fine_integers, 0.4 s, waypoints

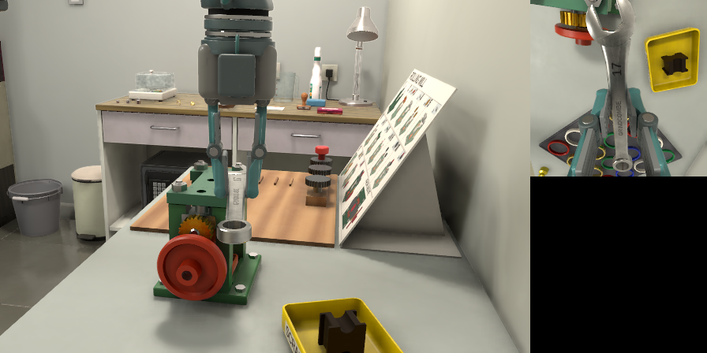R 839 -94 190, 0 0 -100, 99 17 0, 18. Base. Camera 931 -569 336, -13 95 -28, 99 14 3
83925,-9362,18974,20294,23973,14,1786,0,0,0

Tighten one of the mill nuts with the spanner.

84777,-9803,16301,18564,25344,6,0,-17,4,0
